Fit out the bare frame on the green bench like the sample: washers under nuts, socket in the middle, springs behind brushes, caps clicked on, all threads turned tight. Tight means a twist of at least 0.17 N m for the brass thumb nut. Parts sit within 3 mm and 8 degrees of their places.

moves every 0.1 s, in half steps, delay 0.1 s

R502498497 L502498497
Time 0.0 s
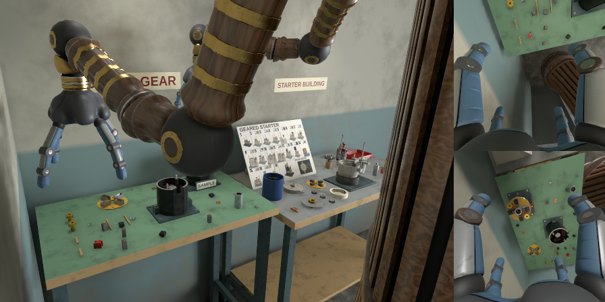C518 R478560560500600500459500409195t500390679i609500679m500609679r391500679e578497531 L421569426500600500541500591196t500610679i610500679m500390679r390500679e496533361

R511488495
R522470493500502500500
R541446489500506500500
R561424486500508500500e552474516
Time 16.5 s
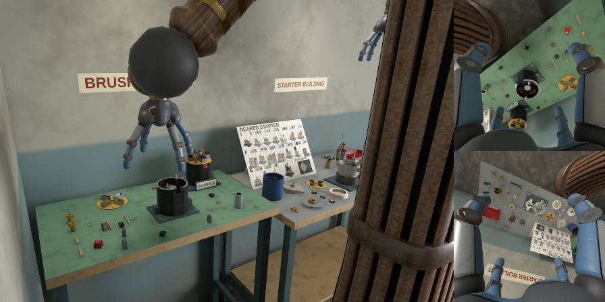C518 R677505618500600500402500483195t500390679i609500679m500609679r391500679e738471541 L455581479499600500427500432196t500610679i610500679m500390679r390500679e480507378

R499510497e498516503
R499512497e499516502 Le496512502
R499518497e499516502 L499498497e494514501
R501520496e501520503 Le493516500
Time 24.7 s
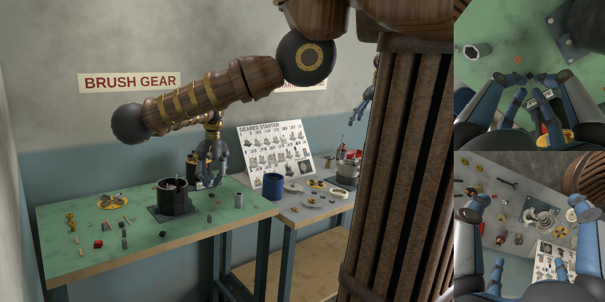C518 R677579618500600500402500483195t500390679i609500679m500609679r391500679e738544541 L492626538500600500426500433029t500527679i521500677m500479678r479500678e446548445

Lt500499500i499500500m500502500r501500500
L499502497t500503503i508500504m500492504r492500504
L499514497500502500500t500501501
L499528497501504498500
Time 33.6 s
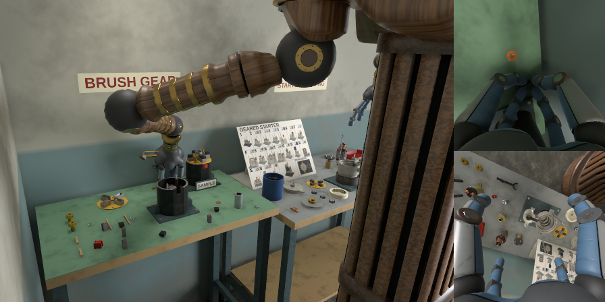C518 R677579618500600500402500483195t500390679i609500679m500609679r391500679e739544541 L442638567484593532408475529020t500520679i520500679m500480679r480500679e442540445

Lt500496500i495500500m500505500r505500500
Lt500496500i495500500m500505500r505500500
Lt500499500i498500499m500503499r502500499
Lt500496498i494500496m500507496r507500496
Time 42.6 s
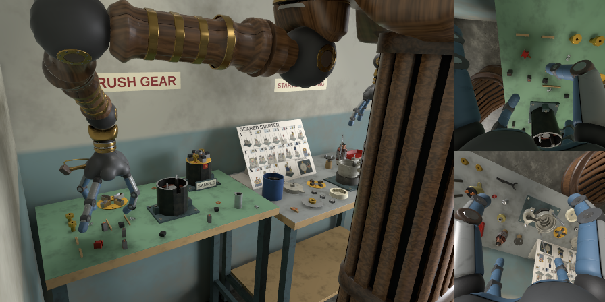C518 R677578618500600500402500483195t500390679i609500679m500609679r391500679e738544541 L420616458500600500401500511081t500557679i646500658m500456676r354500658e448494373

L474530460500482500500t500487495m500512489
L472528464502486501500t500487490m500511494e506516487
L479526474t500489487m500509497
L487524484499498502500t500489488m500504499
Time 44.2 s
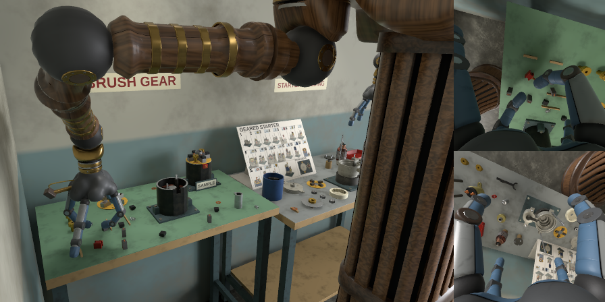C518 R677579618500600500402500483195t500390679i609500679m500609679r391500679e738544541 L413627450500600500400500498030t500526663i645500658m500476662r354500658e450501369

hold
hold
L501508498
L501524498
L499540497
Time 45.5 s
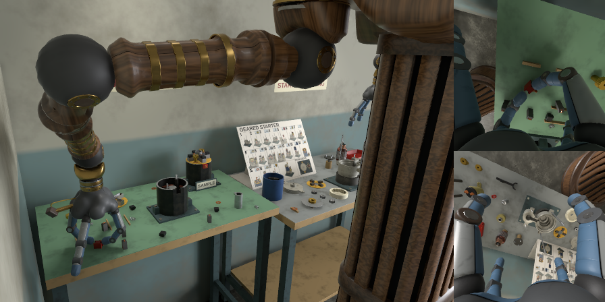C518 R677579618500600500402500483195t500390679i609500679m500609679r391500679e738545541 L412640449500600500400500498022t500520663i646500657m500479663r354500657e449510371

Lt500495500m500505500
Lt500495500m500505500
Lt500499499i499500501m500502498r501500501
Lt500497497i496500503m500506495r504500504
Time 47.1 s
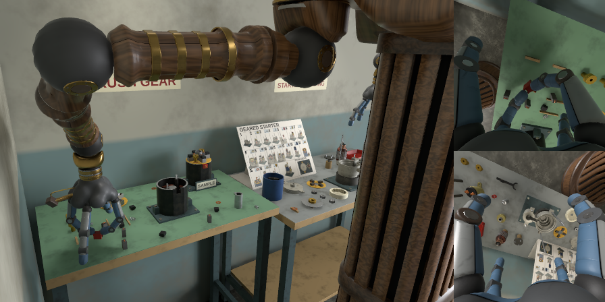C518 R677578618500600500402500483195t500390679i609500679m500609679r391500679e738544541 L413630449500600500401500486015t500517664i622500674m500482664r369500670e449505369

L520434516500418500500e505468493
L523440520500416500500e501468503
L526448522499416497500e498474506
L531454526499418497500e498484506
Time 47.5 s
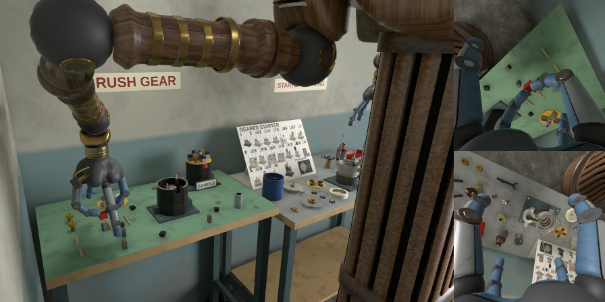C518 R677579618500600500402500483195t500390679i609500679m500609679r391500679e738544541 L417616454499600500427500432015t500517664i621500675m500482664r369500670e451497368

L531454529500420500500e496480509
L535462531501420498500e495484511
L536466532501420498500e494486513
L540472534501422498500e493492514
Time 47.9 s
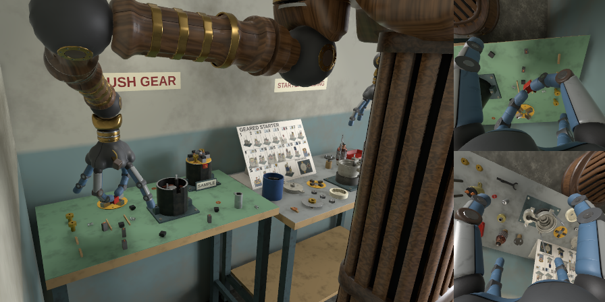C518 R677579618500600500402500483195t500390679i609500679m500609679r391500679e738544541 L424607460500600500480500402015t500517664i621500675m500482664r369500670e450492369

L540472534500422500500e490494518
L540476534500422500500e489496519
L541480535501422498500e488498525
L543486537501424498500e485502529
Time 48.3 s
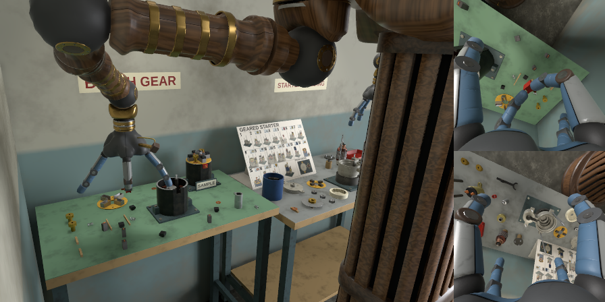C518 R677579618500600500402500483195t500390679i609500679m500609679r391500679e738544541 L433602468499600500539500408015t500517664i621500675m500482664r369500670e449490372

L542488538501424498500e484506530
L542490538501422498500e484510530
L543492537501422498500e485512533
L543494537500424500500e484514535
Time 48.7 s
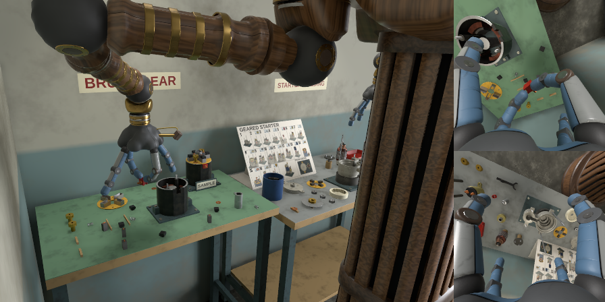C518 R677579618500600500402500483195t500390679i609500679m500609679r391500679e738544541 L442599477500600500584500445015t500517664i621500675m500482664r369500670e445491378

L545498538500424500500e482518536
L543500539501422498500e483522539
L545504538501424498500e483524539
L543508537501424498500e484526545
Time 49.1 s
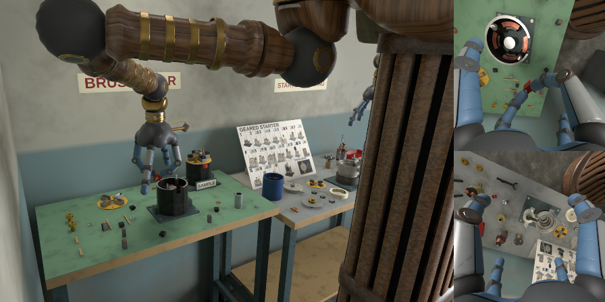C518 R677579618500600500402500483195t500390679i609500679m500609679r391500679e738544541 L452599486500600500600500500015t500517664i621500675m500482664r369500670e442494386

L545516540501428498500
L552528545500436500500
L547536542502452501500
L529540525502476501500
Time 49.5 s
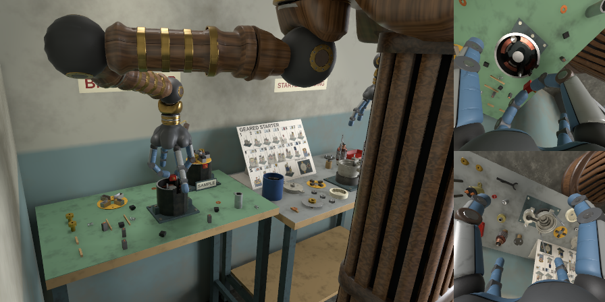C518 R677579618500600500402500483195t500390679i609500679m500609679r391500679e738544541 L462604495500600500587500549015t500517664i621500675m500482664r369500670e438502397

L513534509500492500500e495526521
L506522499e498512511
L499512497e499506504
hold
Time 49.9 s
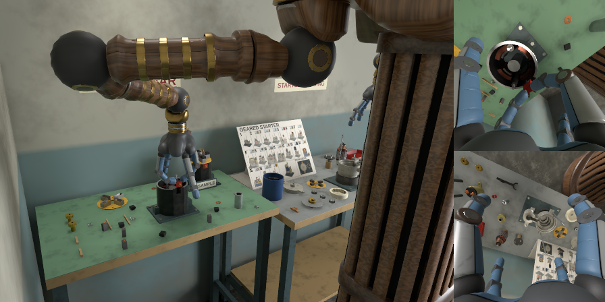C518 R677579618500600500402500483195t500390679i609500679m500609679r391500679e738544541 L465610497500600500583500555015t500517664i621500675m500482664r369500670e437508402

hold
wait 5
L501500496
hold
hold
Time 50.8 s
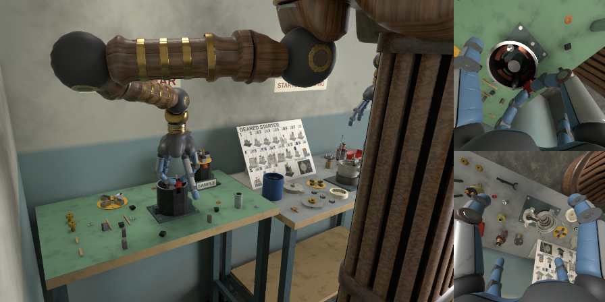C518 R677579618500600500402500483195t500390679i609500679m500609679r391500679e738544541 L465611497500600500583500555015t500517664i621500675m500482664r369500670e437508402

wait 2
L500502500
L500508500
L499510497
L499508497
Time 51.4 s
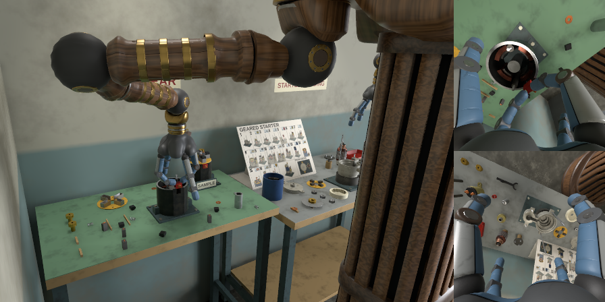C518 R677579618500600500402500483195t500390679i609500679m500609679r391500679e738544541 L465612498500600500583500555015t500517664i621500675m500482664r369500670e437509402

L501504498
L501502498
hold
hold
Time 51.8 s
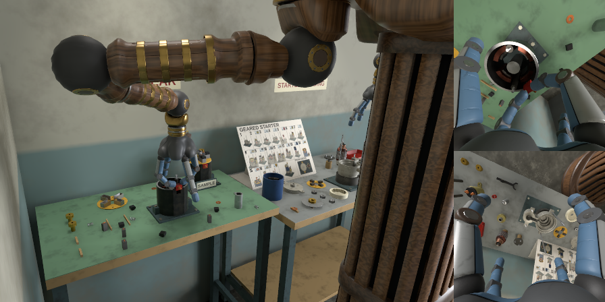C518 R677579618500600500402500483195t500390679i609500679m500609679r391500679e738544541 L465613498500600500583500555015t500517664i621500675m500482664r369500670e437510402

L499506497
L499514497
L501512498
hold
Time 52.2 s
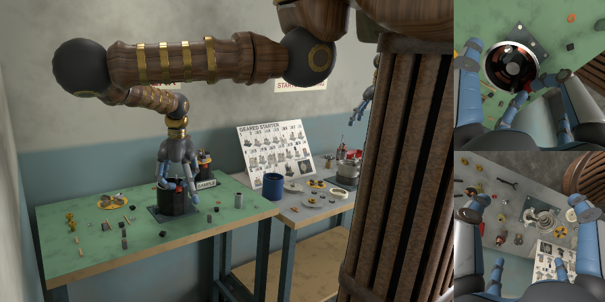C518 R677579618500600500402500483195t500390679i609500679m500609679r391500679e738544541 L465615497500600500583500555015t500517664i621500675m500482664r369500670e437511402

hold
L499498497
Lt500497497m500505496r499500499
Lt500499499m500502499r499500500
Lt500501500m500499500
Lt500501500m500498500r499500499
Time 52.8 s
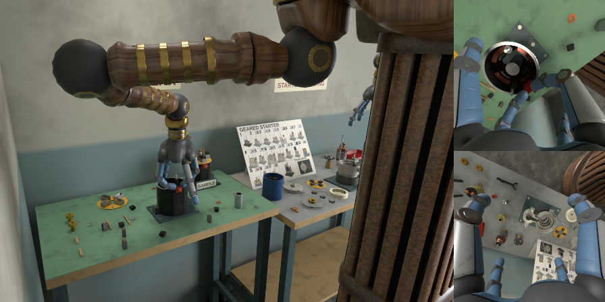C518 R677579618500600500402500483195t500390679i609500679m500609679r391500679e738544541 L465615498500600500583500555015t500517664i621500675m500482664r370500671e437512402

Lt500503500m500497500
Lt500504500i510500494m500497500r493500496
Li516500490r489500492
Lt500502499i516500489m500499499r489500491
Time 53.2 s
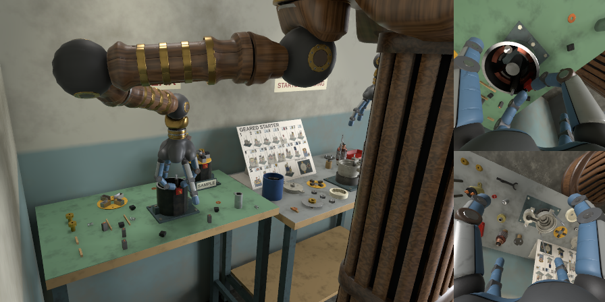C518 R677579618500600500402500483195t500390679i609500679m500609679r391500679e738544541 L465615498500600500583500555020t500519664i623500674m500480664r368500669e437512402

Lt500500499i515500489
Li510500492r495500496
Li507500494
Li504500497r492500493
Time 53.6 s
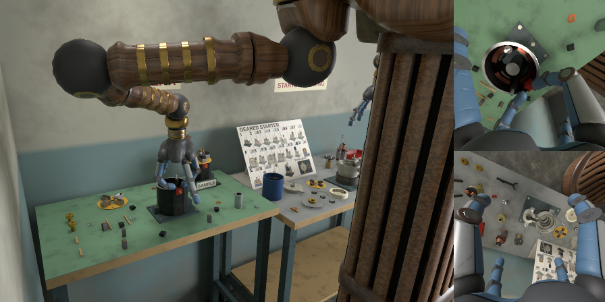C518 R677579618500600500402500483195t500390679i609500679m500609679r391500679e738544541 L465615498500600500583500555023t500521663i642500661m500479663r361500664e437512402

Lr495500496
L499496497t500503500i501500499m500497500
L499478497t500509500m500492500r499500499
L496458499t500513501m500487502e498470499
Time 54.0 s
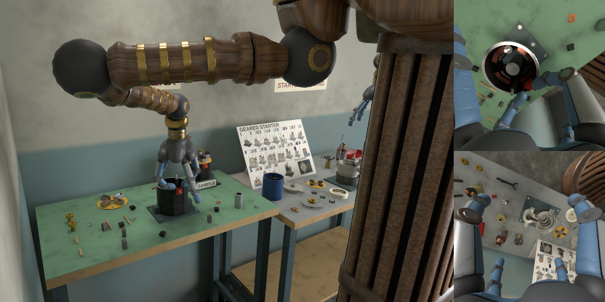C518 R677579618500600500402500483195t500390679i609500679m500609679r391500679e738544541 L465615497500600500583500555023t500521663i646500657m500479663r355500658e437511402

L471442507500508500500t500514506i504500496m500483509e497454501
L443436517500518500500t500517515i505500496m500485513e499452502
L421448524500530500500t500518514m500484511e498462506
L409468527500538500500t500519509i504500496m500481508e497476515
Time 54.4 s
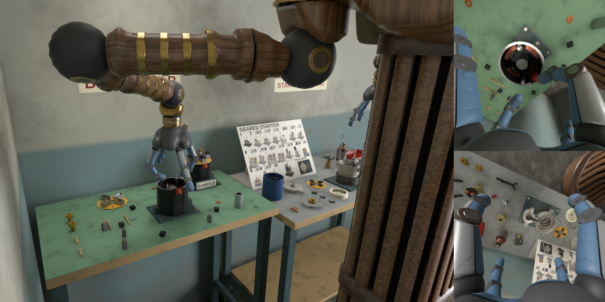C518 R677579618500600500402500483195t500390679i609500679m500609679r391500679e738545541 L458604499500600500587500550057t500538670i643500661m500462671r354500658e437503402

L403490528500542500500t500520503i501500499m500480504e495492521
L402504530500542500500t500517500m500480502e494506530
L403518528502542501500e494518534
L409532527502542501500e492524536
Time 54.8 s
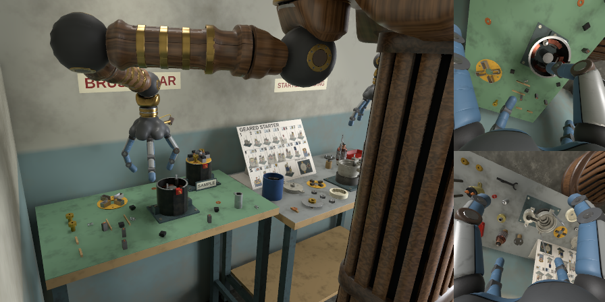C518 R677579618500600500402500483195t500390679i609500679m500609679r391500679e738544541 L438600506501600500598499521103t500563679i646500657m500440679r354500658e436500406

L410540526501542503500e495528540
L415548525501542503500e496538545
L418554524501542503500e497542547
L422560522501542503500e498544552
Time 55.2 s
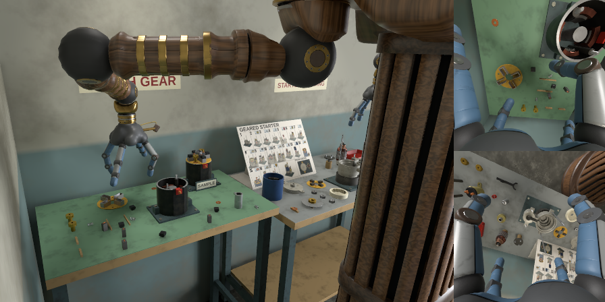C518 R677579618500600500402500483195t500390679i609500679m500609679r391500679e738544541 L418608513501600500599499489115t500567679i646500658m500433678r354500658e435507414

L428566521502538504500e500550553
L433564520502530504500e503548553
L453556512501516503500e504538544
L474542506501506503500
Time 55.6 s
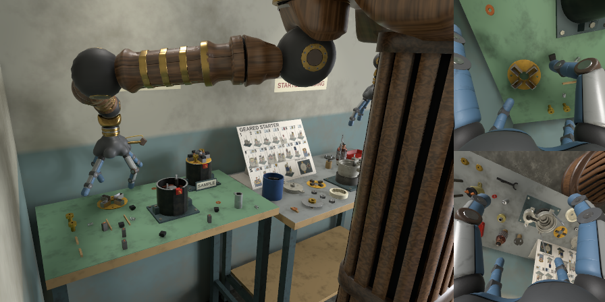C518 R677579618500600500402500483195t500390679i609500679m500609679r391500679e738544541 L402622518501600500592499461115t500567679i646500658m500433678r354500658e435517425

L489526502
L498516499
hold
L501502498
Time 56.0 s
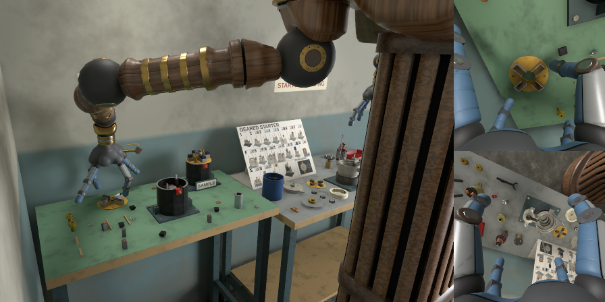C518 R677579618500600500402500483195t500390679i609500679m500609679r391500679e738544541 L398629519500600500591500459115t500567679i646500658m500433678r354500658e436521429

L499500497
hold
L501502498
L501518498
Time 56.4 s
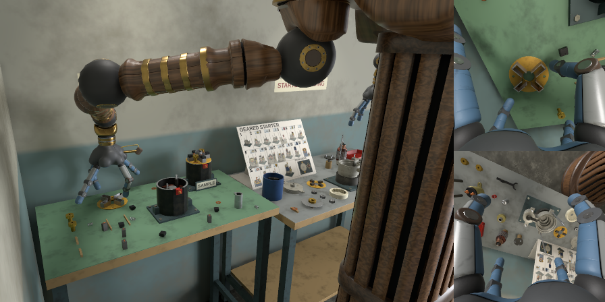C518 R677579618500600500402500483195t500390679i609500679m500609679r391500679e738544541 L398629519500600500591500459115t500567679i646500658m500433678r354500658e436521429

L500536500
L500540500
L500534500t500497500m500503500
L501518498t500495500m500505500
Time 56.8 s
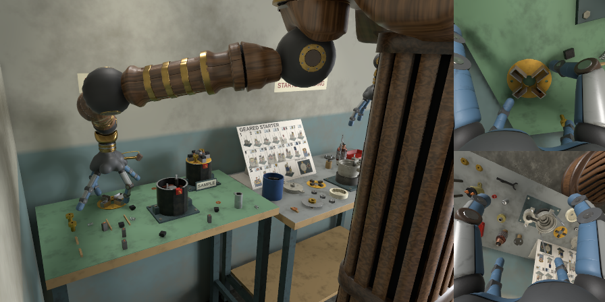C518 R677579618500600500402500483195t500390679i609500679m500609679r391500679e738544541 L398637519500600500591500459115t500567679i646500658m500433678r354500658e437526431

hold
Lt500495500m500505500
Lt500495500m500505500
L501500498t500495500
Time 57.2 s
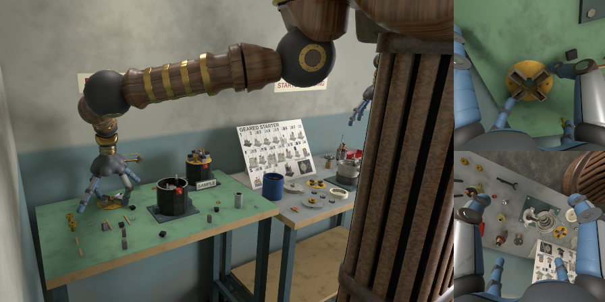C518 R677579618500600500402500483195t500390679i609500679m500609679r391500679e738544541 L398638519500600500591500459104t500561679i646500658m500438679r354500658e437527431

Lt500495500m500505500
Lt500500501m500500501
Lt500495499i498500502m500509499r502500502
Lt500488497i494500505m500517496r506500505
Lt500484495i493500506m500524493r507500506
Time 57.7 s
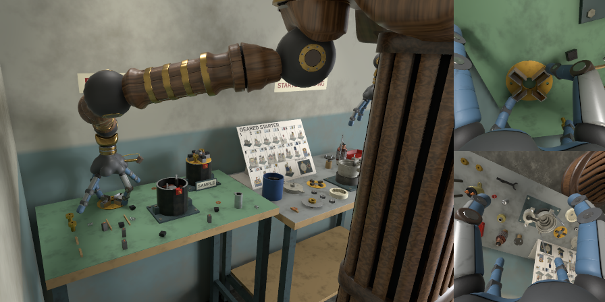C518 R677579618500600500402500483195t500390679i609500679m500609679r391500679e738544541 L398638519500600500591500459097t500558679i645500658m500441679r355500658e437527431

Li492500506m500523494r508500506
Lt500483496i492500506m500524494r508500506
Li492500506r508500506
Li492500505r508500505
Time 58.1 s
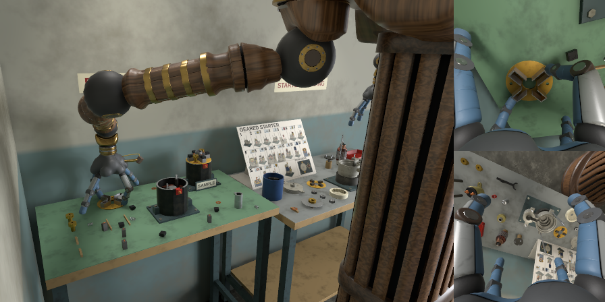C518 R677579618500600500402500483195t500390679i609500679m500609679r391500679e738544541 L398638519500600500591500459095t500557678i636500666m500442678r364500666e437527431

L499496497i492500505r508500505
L502488497i492500505r508500505
L505476496i492500505r508500505e497482498
L520460492500504500500i491500505r508500504e493468488
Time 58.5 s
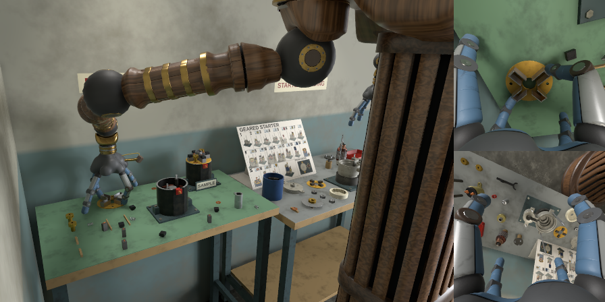C518 R677579618500600500402500483195t500390679i609500679m500609679r391500679e738544541 L398637519500600500591500459095t500556679i626500672m500442679r374500672e437527431

L538442487500508500500
L558424482500516500500
L570412480501524498500i497500501r504500502e494442452
L579410476501530498500e496438456
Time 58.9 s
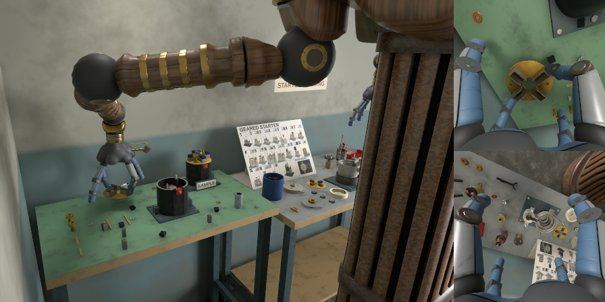C518 R677579618500600500402500483195t500390679i609500679m500609679r391500679e738544541 L408623517499600500587501451095t500556679i619500676m500442679r381500675e435518423

L586412477498532499500e499442463
L594420479498530499500i498500501e500444468
L600430481499530497500e503454475
L607444481499530497500e503460478
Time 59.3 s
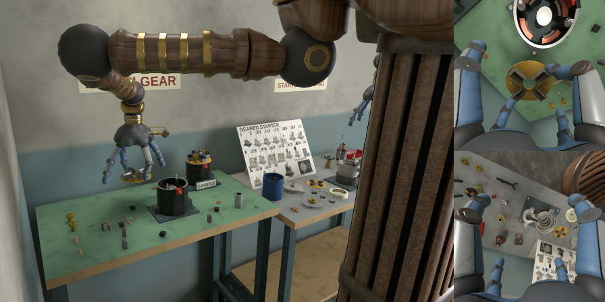C518 R677579618500600500402500483195t500390679i609500679m500609679r391500679e738544541 L427606512498600501574502433095t500556679i616500677m500442679r384500677e435504413

L613460483499530497500e502472489
L611488484498526496500e500490500
L598512487498520496500e498506513
L568524493499512497500
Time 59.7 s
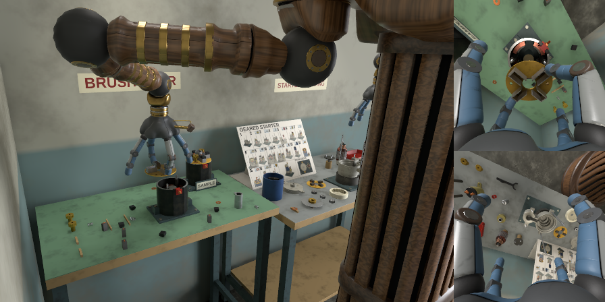C518 R677579618500600500402500483195t500390679i609500679m500609679r391500679e738544541 L451600508499600500558501419095t500556679i615500677m500442679r384500677e436498410

L538528494
L515524496
L505514496
L499504497500502500500
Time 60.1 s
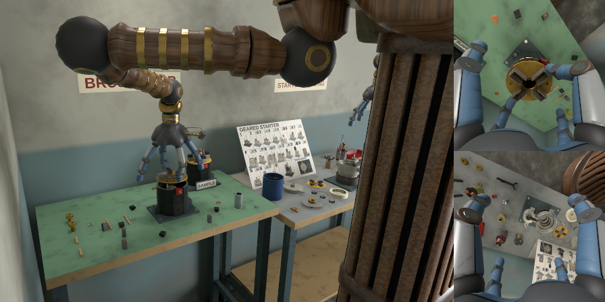C518 R677579618500600500402500483195t500390679i609500679m500609679r391500679e738544541 L458605508500600500556500417095t500556679i615500677m500442679r384500677e435501411

hold
L501498498500500500500
hold
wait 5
L498504499
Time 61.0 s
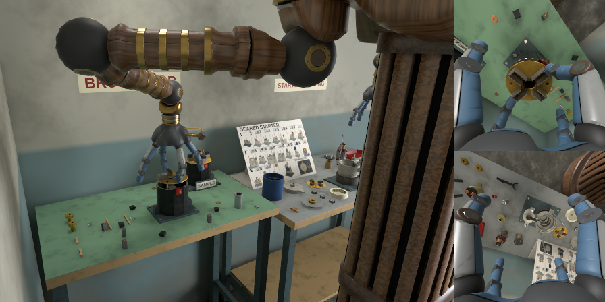C518 R677579618500600500402500483195t500390679i609500679m500609679r391500679e738544541 L458606508500600500555500417095t500556679i615500677m500442679r384500677e435502412

L497508498
L499510497
L499508497
L501504498
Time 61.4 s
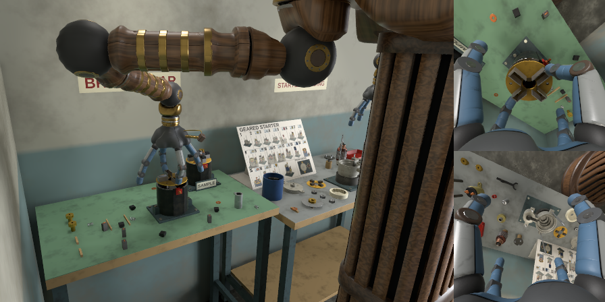C518 R677579618500600500402500483195t500390679i609500679m500609679r391500679e738544541 L458608508500600500555500417095t500556679i615500677m500442679r384500677e435503412

hold
hold
L499500497
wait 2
L499504497
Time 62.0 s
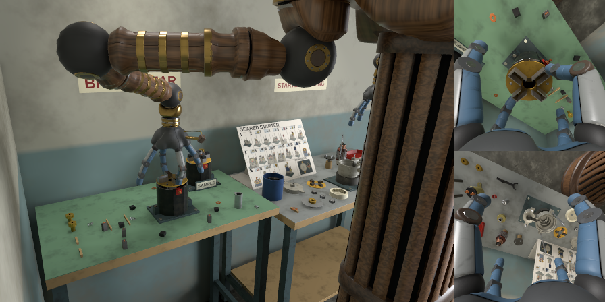C518 R677579618500600500402500483195t500390679i609500679m500609679r391500679e738544541 L458608508500600500555500417095t500556679i615500677m500442679r384500677e435503412

L499510497
L501512498
L501510498
hold
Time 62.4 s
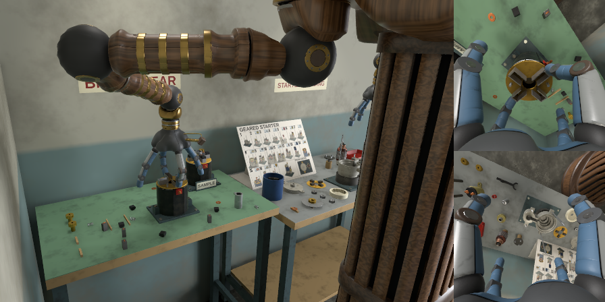C518 R677579618500600500402500483195t500390679i609500679m500609679r391500679e738544541 L458610508500600500555500417095t500556679i615500677m500442679r384500677e435505412

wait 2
L499500497t500488497m500518496
Lt500496499m500506499
Lt500501500m500499500
Lt500501500m500499500
Lt500502500m500498500
Lt500502500m500498500
Lt500506500i506500497m500495500r495500497
Lt500507500i517500491m500494500r483500491
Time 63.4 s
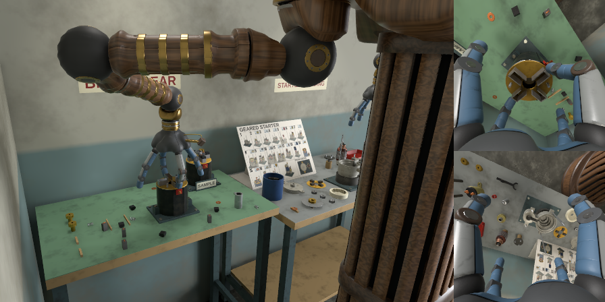C518 R677579618500600500402500483195t500390679i609500679m500609679r391500679e738544541 L458611508500600500555500417101t500559679i615500677m500439679r384500677e435505412

Lt500505500i517500491m500496500r477500486
Li516500490
Li514500490r487500490
Li512500491r491500493
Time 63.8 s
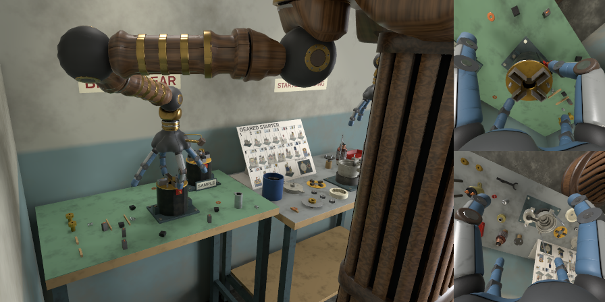C518 R677579618500600500402500483195t500390679i609500679m500609679r391500679e738544541 L458611508500600500555500417112t500565679i632500669m500434679r364500666e435505412

Li509500492r493500494
hold
Li504500496
L501496498t500497500i504500496m500503500
